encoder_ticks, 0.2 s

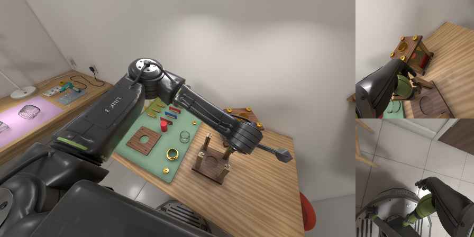R joints -35 14 -5 42 -93 8 -132, -63 -312 445, 37 52 -77, -37 -67 -64, 96, tips 15 -12 123, 21 106 124, 4 106 125, -13 107 122, -28 104 102. L joints 97 1 -103 108 55 -81 102, 400 -111 982, 1 0 -100, -98 20 -1, 18, tips 15 -24 124, 15 -70 126, 6 -44 72, -10 -41 63, -22 -39 58. Torso joints 456. Base. Head 19 48. Camera 95 23 1423, 63 22 -74, 32 -95 0
1645,2208,1988,2522,988,2139,546,96,15,-12,123,21,106,124,4,106,125,-13,107,122,-28,104,102,3155,2057,872,3274,2674,1127,3211,18,15,-24,124,15,-70,126,6,-44,72,-10,-41,63,-22,-39,58,456,0,0,2048,2262,2594

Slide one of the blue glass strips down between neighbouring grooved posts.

1645,2208,1988,2521,989,2139,546,96,15,-12,123,21,106,124,4,106,125,-13,107,122,-28,104,102,3168,2061,888,3276,2691,1120,3201,17,15,-24,124,15,-69,126,6,-44,73,-10,-41,65,-22,-39,60,456,0,0,2048,2262,2594
